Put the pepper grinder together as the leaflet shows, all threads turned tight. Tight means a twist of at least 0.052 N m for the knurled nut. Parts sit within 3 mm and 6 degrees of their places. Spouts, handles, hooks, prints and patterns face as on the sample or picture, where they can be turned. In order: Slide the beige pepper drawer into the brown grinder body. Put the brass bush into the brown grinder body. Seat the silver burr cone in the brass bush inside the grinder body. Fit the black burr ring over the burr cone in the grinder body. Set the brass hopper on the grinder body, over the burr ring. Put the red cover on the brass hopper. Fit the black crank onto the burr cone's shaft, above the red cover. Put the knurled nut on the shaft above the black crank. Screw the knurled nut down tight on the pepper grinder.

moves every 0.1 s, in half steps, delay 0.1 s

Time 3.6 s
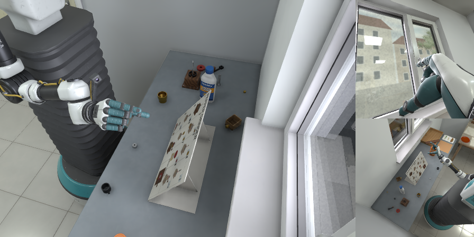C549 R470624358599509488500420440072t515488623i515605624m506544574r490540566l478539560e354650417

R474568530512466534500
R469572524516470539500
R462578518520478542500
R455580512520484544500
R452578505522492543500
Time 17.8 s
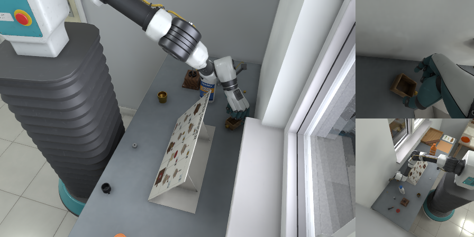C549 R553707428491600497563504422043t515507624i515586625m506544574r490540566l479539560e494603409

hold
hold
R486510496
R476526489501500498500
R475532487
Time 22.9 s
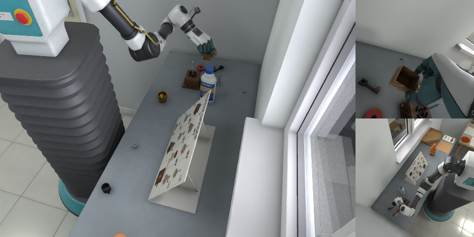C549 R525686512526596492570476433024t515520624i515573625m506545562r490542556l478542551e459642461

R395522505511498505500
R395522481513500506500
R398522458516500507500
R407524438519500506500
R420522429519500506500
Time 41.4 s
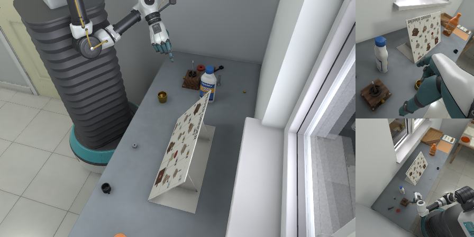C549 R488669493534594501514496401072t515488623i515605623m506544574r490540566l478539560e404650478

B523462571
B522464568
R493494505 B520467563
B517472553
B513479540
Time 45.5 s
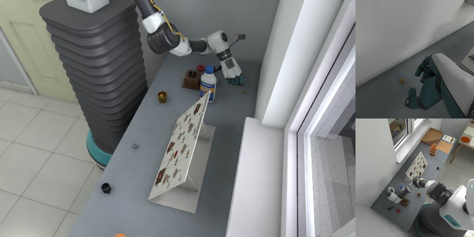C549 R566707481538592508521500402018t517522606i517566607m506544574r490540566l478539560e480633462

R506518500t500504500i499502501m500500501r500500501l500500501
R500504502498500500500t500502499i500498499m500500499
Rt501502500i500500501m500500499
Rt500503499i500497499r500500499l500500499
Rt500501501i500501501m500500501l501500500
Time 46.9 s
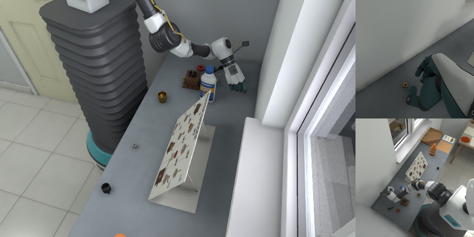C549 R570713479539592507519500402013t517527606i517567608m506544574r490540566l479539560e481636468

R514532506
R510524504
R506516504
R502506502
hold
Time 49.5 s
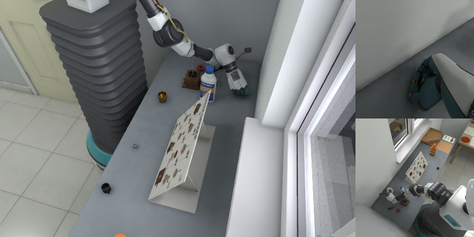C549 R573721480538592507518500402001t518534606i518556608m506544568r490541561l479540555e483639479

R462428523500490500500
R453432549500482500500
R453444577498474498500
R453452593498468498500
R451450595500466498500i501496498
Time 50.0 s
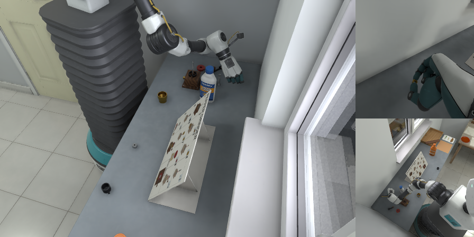C549 R565706489538592511530499404001t518534606i518556608m506544568r490541561l479540555e477635464

R447440587502466500500r500501499l500500499
R443434577502466500500m500500499
R441428575502464500500
R441432577504464500500r499500499
R445436579502466500500
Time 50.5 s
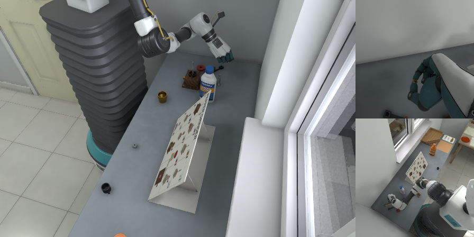C549 R550691511534591523557499418001t518534606i519556608m506544567r490542560l478540554e469636459

R451444579502470500500
R461454567502474500500
R473468550502480500500
R484480530500488500500i500497498
R492490514
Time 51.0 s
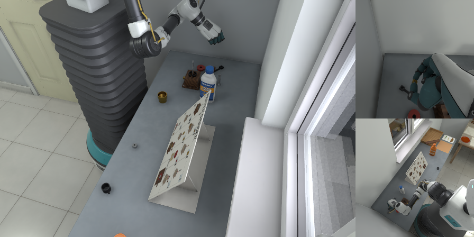C549 R539678529527591532576500435001t518534606i519556608m506544567r490542559l478540554e461641463

Rm500500501r500500501
Rt501502499l501500501
hold
hold
hold
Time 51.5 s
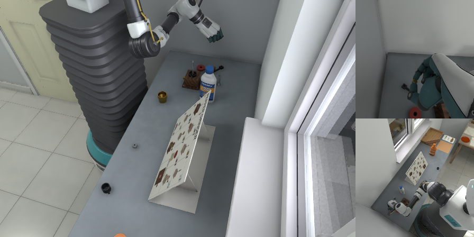C549 R538677530526591532577501436001t518534606i519556608m506544568r490541560l479540555e461642465

hold
R498500504
hold
hold
R500498502
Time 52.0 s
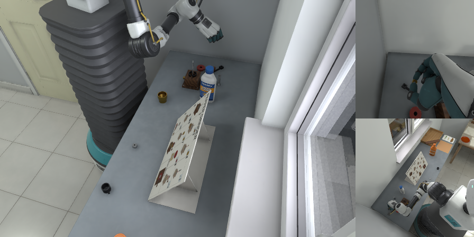C549 R538677530526591532577501436001t518534606i519556608m506544568r490542560l479540555e460642465

hold
B500500499
B498503492
B495508478
B492513463
B490517449
B488521439
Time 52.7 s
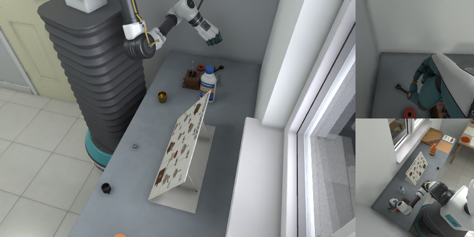C549 R535678522528591530573501432001t518534606i519556608m506544568r490542560l479540555e453642462

B487523433
B486524429
B487524430
B488522436
B489519445
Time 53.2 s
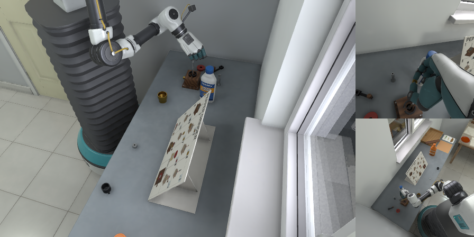C549 R518677494534591524556501417001t518534606i519556608m506544568r490542560l479540555e422642453

B491515457
B494510471
B498504487
hold
hold
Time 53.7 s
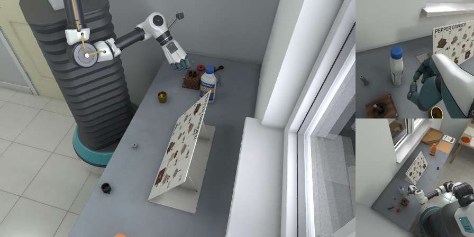C549 R502677476538591518541500409001t518534606i519556608m506544568r490542560l479540555e405642451

hold
hold
Rt499502499
hold
hold
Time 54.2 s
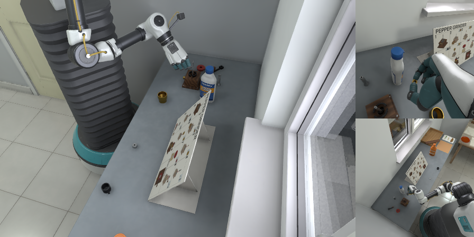C549 R503677476538591518541501409001t518534606i519556608m506544568r490542560l479540555e405642452

hold
R503498519500498500500
R505498540498496501500
R507498562496494502500
R509498574497492504500
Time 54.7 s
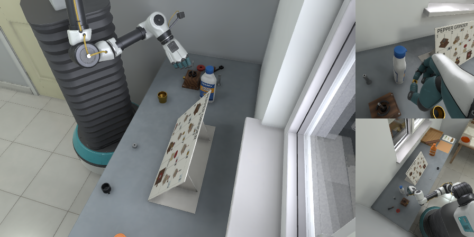C549 R504677479537591518542501409001t518534606i519556608m506544568r490542560l479540555e404644457

R511504575499492503500
R512512563498494501500
R508522538
R505524518500498500500
R502516504
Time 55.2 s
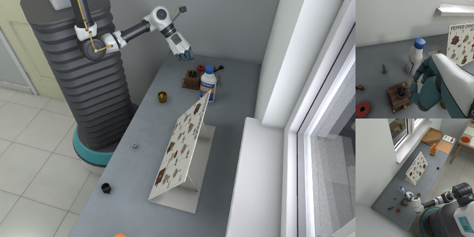C549 R506680495535592518547499412001t517534606i519556608m506544568r490542560l479540555e404651478

hold
R498498501
hold
hold
hold
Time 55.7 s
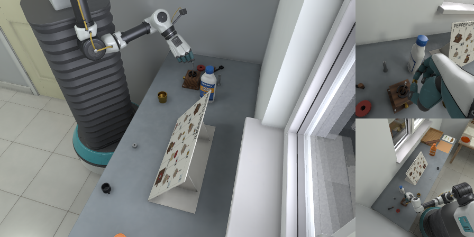C549 R506682496534592518548500412001t517534606i519556608m506544568r490542560l479540555e404651479

R507500505
R513504509
R517504512
R517504512
R512504510
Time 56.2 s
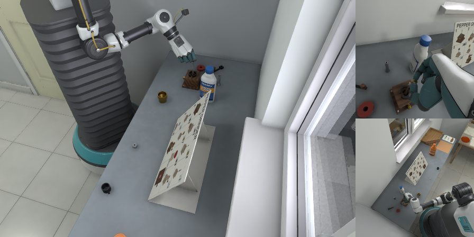C549 R509684497534592518548500412001t517534606i519556608m506544568r490542560l479540555e406651480

R505506506
R502506504
R501506502
R500508500
R500508500
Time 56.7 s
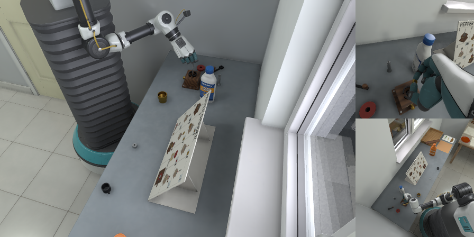C549 R510686498534592518548500412001t517534606i519556608m506544568r490542560l479540555e408651481

R500506500
R498506501
hold
hold
hold
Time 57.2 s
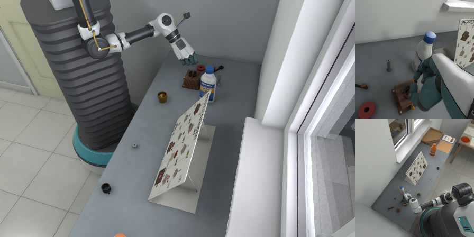C549 R510688498535592518548500412001t518534606i519556608m506544568r490542560l479540555e407651481

hold
hold
hold
hold
R499502503
R501504502
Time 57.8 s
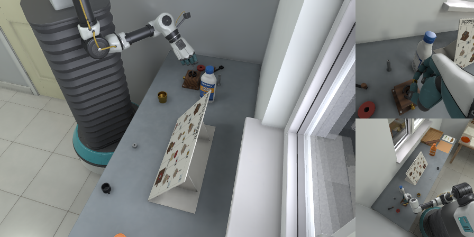C549 R510688498534592518548500412001t518534606i519556608m506544568r490542560l479540555e407651481

hold
hold
R499498503
hold
hold
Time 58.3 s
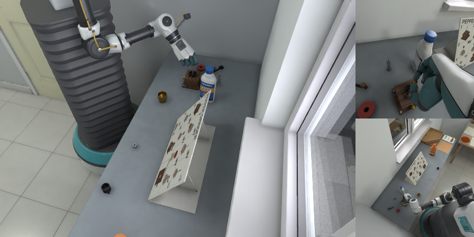C549 R511689498534592518548500412001t517534606i519556608m506544568r490542560l479540555e407651481

R499508503
R499518503
R499526503
R500530500
R501536502
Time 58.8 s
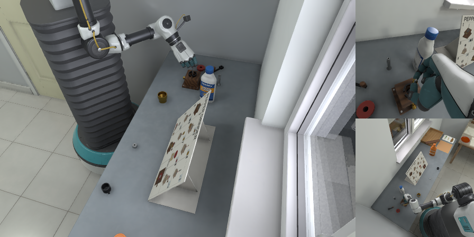C549 R511692498535592518548500412001t518534606i519556608m506544568r490542560l479540555e407651482

R499538503
R499538503
R499534503
R499528503
R501522502
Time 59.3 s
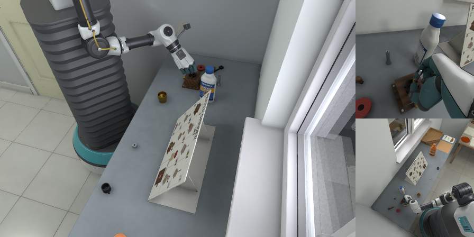C549 R511702498534592518548500412000t517534606i519556608m506544568r490542560l479540555e407651482

R501512502
hold
R498498501
hold
hold
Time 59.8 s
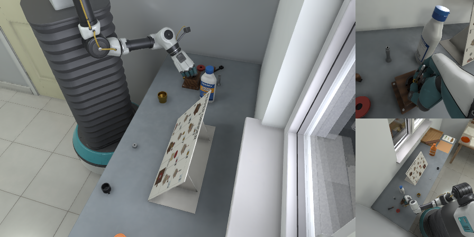C549 R511705498534592519548500412000t517534606i519556608m506544568r490542560l479540555e407651483

Rt500501500i500498499
Rt500500499i500499500
Rt500498500i500502500
Rt500496500i499504500
Rt500491501i499511499m500500502r500500501l500500501
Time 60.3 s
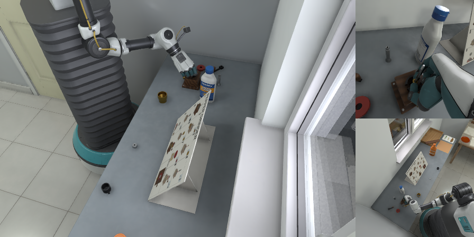C549 R511705498534592519548500412002t517534606i518557608m506544568r490542560l479540555e407651483

Rt500492502r500499503l500500502
Rt500497500m500500502r500498503l500500503
Ri500502500m500500504r500499503l500500502
Rm500500504r500500502l500500502
Rm500500504r500500502
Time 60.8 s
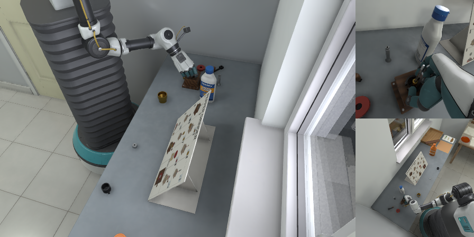C549 R511705498534592518548500412015t517526607i517567607m506544570r490540563l478540557e407651483

R496488500r500500502
R490472498l501499501
R483452493
R476434488
R472428485
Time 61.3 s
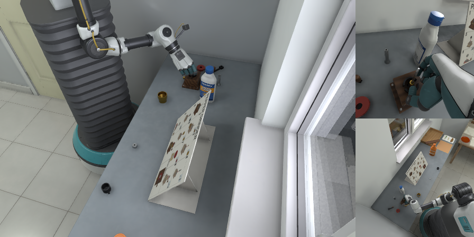C549 R509700497535592518548500412014t517527606i518567607m506543574r490540566l479539559e405651481

R470428486
R479442495500502500500
R495468507501506497500
R505486513501508497500
hold
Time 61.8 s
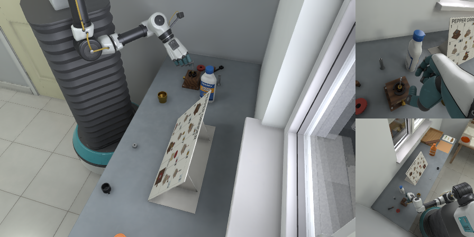C549 R503685495536592518546500411014t517527606i518567607m506543574r490540566l479539559e401650478

hold
hold
hold
R499498503t500499501i499501502
Rt501494509i498508511
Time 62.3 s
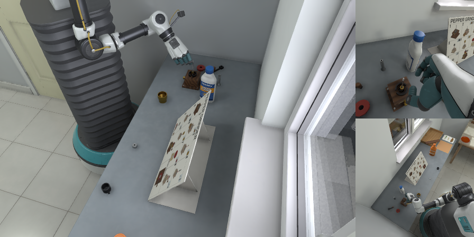C549 R504685496536591518544500410014t517527606i518567607m506543574r490540566l479539559e401651479

Rt500480517i497523517
Rt499469516i498531514
Rt500469509i500526506
Rt498479501
Rt498490498i501507498
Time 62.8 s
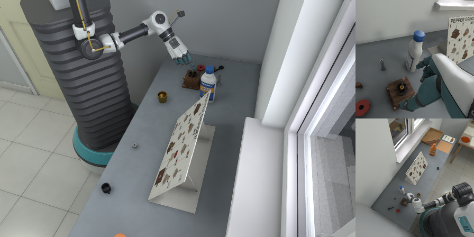C549 R504685496536591518544500410064t517494625i515601625m506544574r490540566l479539559e401651480

Ri500503499
hold
Ri500501500
hold
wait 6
R502496504498500501500t500502501i500499501
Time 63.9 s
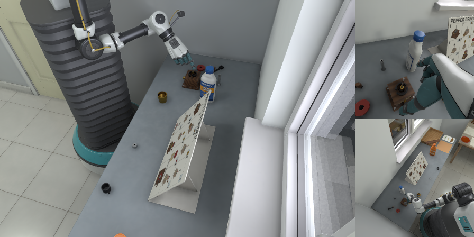C549 R504685496536591518544500410072t515488623i515606624m506544574r490540566l479539559e401651480

R517492507498502505500t500518502i500489502
R538486512496504509500t500517502
R562484516494508510500i500485501
R579490518496514509500t500508499i500488500
R590502513499520503500t500510500i500489500
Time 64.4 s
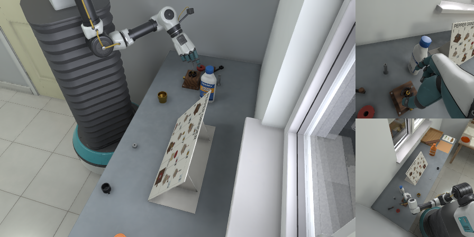C549 R513683498532594514540500409048t515505625i515591626m506544574r490540566l479539559e411651484

R593520502500526496500t500512500i500489500
R580542489501528493500t500511500i500489500
R562560482503526492500t500509500i500489500
R543568478502518495500t500508500i500489500
R527566482500512500500t500503500i500494500
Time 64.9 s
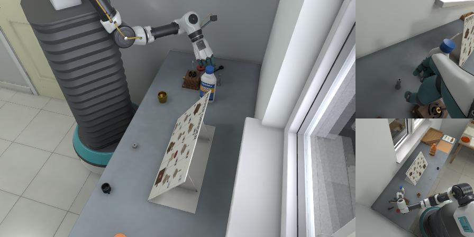C549 R534693496537593507519500402024t515520625i515574626m506544574r490540566l479539559e433646493

R514552488500506500500t500503500i500496500
R507536496t500502499i500496499
R503518501t501508498i501491498m500500498r500500498l500500499
R499502503500500500500t500502500i500499500m499500500r501500500l500500501
Rr500500501
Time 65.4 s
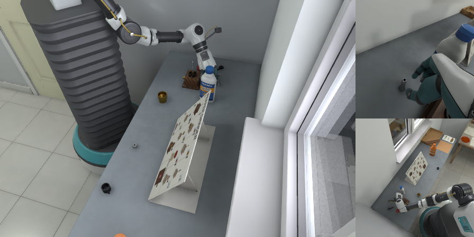C549 R538704494537593506515500401015t515525624i516566625m507543574r490540566l479539559e440643496

Rm500500501r500500501l500500501
hold
hold
hold
R497496499
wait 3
R505510502500502500500
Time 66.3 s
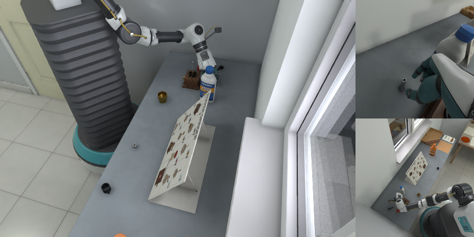C549 R537704494537593506515500401016t515525625i516568626m506544574r490540566l478539560e440643496

R513524503
R516532505
R513534504
R511528504
R508520503
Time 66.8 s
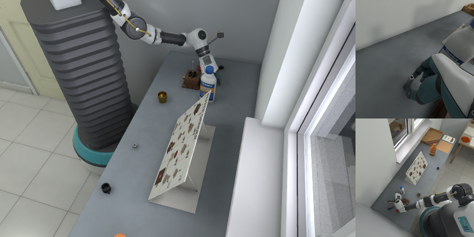C549 R541712494536593505514500401016t515525625i516568626m506544574r490540566l478539560e445640499

hold
R500500500
hold
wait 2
R498496501501500497500t500507500i500495500
hold
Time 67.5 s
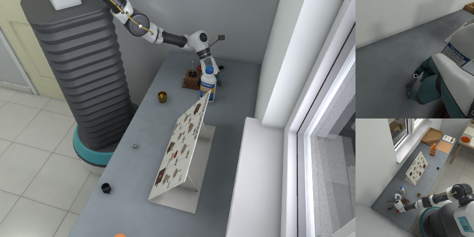C549 R542714495537593505514500401015t515525625i516568626m506544574r490540566l478539560e449638501

Rt500507500i500494500
Rt499506500i500494500
Rt499505500i500494500
Rt500500499i501494500
Ri501494500
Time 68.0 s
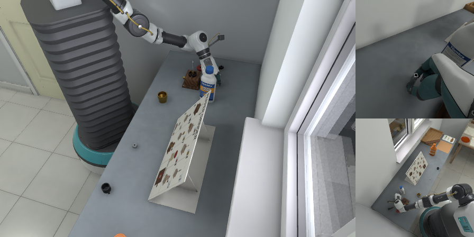C549 R542714495538592506514500401002t515534625i516559626m506544574r490540566l478539560e448638501

Rt501505498i501496498
Rt501511497i501493497m500500498r500501498l501500498
Rt501517496i501491496m500500497r500500497l501500497
Rt501514496m500500497
R499484503t501512497i502489496m500500497r500500497l501500497
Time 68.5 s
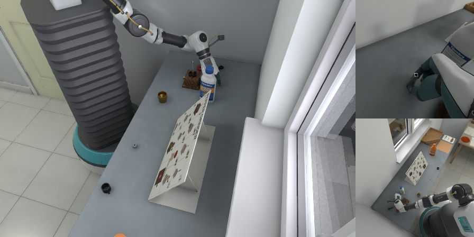C549 R542714495538593506514500401000t515536624i516557626m506544572r490540564l479539558e448638501

R498466501i502488496m500500497r500500497
R496444504500494500500m500500497l501500498
R491428509500484500500m500500497r500500497l500500498
R485422514500474500500
R480426519501468502500m500500497r500500497l500500498
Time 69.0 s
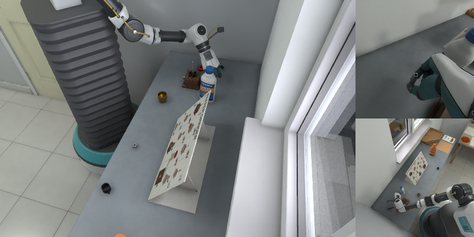C549 R541702496537593509522500402000t515536624i516557626m507544568r490540560l479539555e443642497

R479432520503464501500
R475432517503464501500m500500497r500501498l500501498
R469434514500464500500
R461436511499462498500
R453440504499462498500m500501498r499501499l500501499
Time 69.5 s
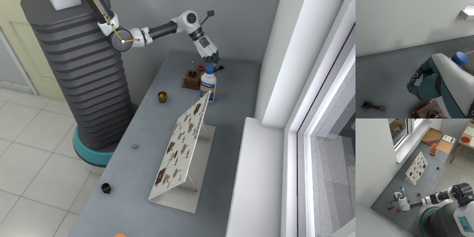C549 R535686501531593520551501414000t515536624i516557626m507544564r491541557l479540552e431647487

R446442496499462498500
R444450491501464497500
R444460483501464497500r500502499l500501499
R444470479500462500500
R443478473500462500500
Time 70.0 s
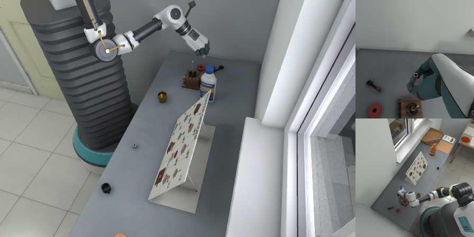C549 R520674498525592529577500436000t515536624i516557626m507545563r490542556l478542551e419647468

R448486473500464500500
R452492475500468500500
R463504485500476500500
R480520497500484500500
R493522504
